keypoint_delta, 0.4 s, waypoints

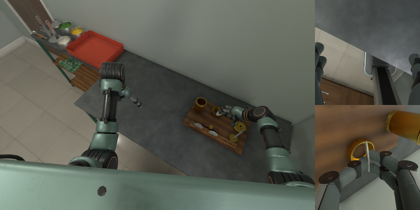R 380 779 402, -34 80 49, -69 -57 44, 0, tips 0 -6 145, 12 8 146, -12 8 146. L -159 644 374, 0 100 0, 100 0 -8, 126, tips 0 75 145, 12 -74 147, -12 -74 147. Base. Camera 862, 0 86 50, 100 0 0

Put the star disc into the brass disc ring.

R507516517479482517486470527t500514492i500489495m500489495 L500500500499500500499500500 B500500500
